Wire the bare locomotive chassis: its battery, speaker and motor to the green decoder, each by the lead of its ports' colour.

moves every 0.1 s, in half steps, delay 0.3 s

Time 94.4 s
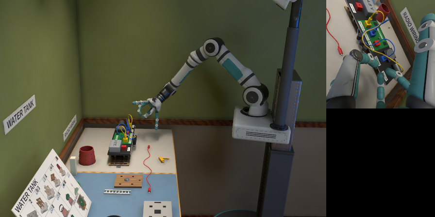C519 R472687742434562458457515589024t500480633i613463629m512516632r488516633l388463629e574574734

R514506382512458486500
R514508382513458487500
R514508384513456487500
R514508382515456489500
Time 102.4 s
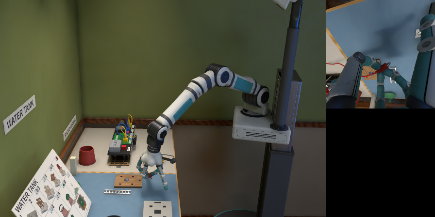C519 R489705603482597515412491453010t500487632i612464629m508510632r493510632l388464630e569593649

R497468587542462531500
R495474592538462527500
R493476593535460524500
R488478592530460520500
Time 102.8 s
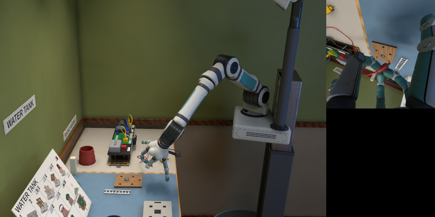C519 R488695615452581533431489428010t500487632i612464629m508510632r493510632l388464630e578582650

R483480590525462517500
R474484587521464514500
R466490583517466513500
R454496578513468513500
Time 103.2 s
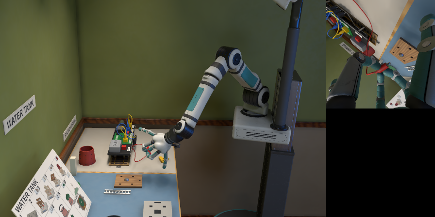C519 R485690635429562534457499410010t500487632i612464629m508510632r493510632l388464630e581573657

R444504573509468510500
R431510565508472506500
R423516555506478504500
R420522539504488505500
